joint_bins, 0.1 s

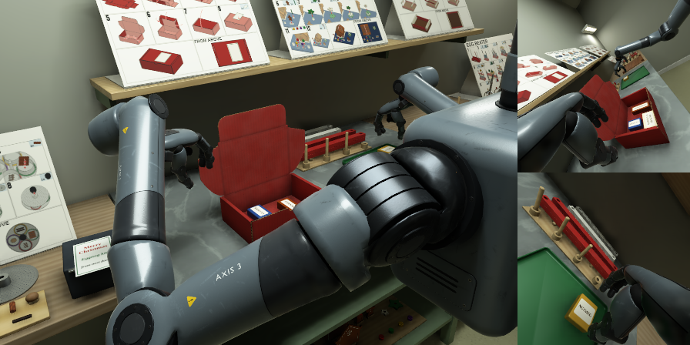R joints 32 45 1 75 39 -73 -11, 665 -519 85, 0 -17 -99, 100 8 -1, 58, tips 17 9 123, 27 84 125, 6 84 125, -13 40 66. L joints 22 56 3 111 100 -75 -33, 557 233 203, 16 -32 -94, -39 85 -35, 45, tips 17 -16 124, 26 -78 125, 6 -78 125, -13 -40 67. Torso joints 636. Base. Camera -172 525 555, 77 -47 -42, -54 -84 -5

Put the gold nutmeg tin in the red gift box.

126 126 127 127 127 132 128 177 128 126 128 129 130 128 128 130 128 128 128 128 128 128 128 128 128 128 128 121 128 128 128 128 128 128 128 128 128 128 128 128 128 128 128 128
